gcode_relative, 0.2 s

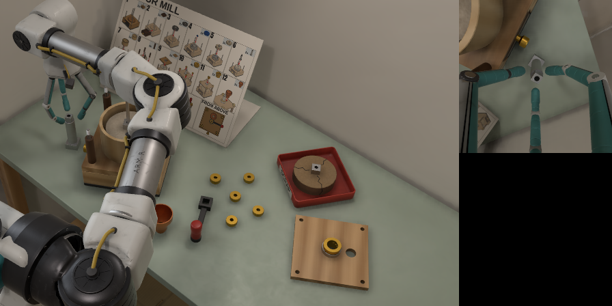R 530 279 115, 0 0 -100, -39 92 0, 38, tips 0 -26 199, 22 12 200, -22 13 200. Camera -316 -581 1272, 61 29 -74, 50 -86 7

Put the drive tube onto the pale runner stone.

G91 G1 X-0.1 Y-0.2 Z-14.6 A0.0 B0.0 C0.0 S37.6
